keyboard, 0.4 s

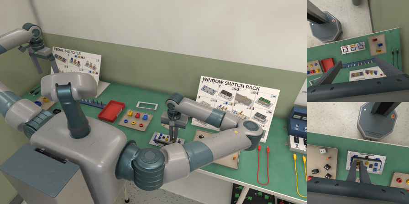R 84 930 798, 0 100 0, -93 0 36, 11. L -626 692 1097, 0 100 0, -91 0 42, 128. Base. Camera 992, -2 64 77, 100 3 0

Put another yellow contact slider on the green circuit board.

R> d1 f2 x5
